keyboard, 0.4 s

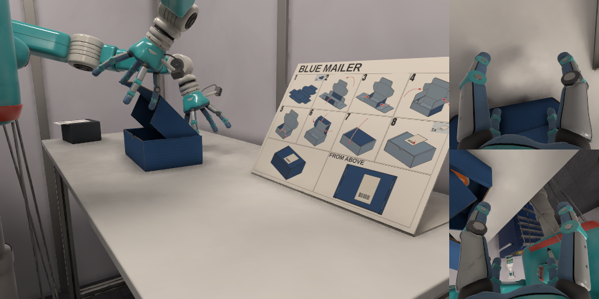R -230 32 835, -62 79 3, -73 -56 -39, 126, tips 0 -73 123, 73 0 123, 0 73 123, -73 0 123. L -57 175 1062, 35 93 -11, 88 -36 -30, 126, tips 0 73 123, 73 0 123, 0 -73 123, -72 0 123. Base. Camera 244, 0 21 98, 100 2 0

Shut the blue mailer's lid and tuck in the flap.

R> d3 f13 w2 x1
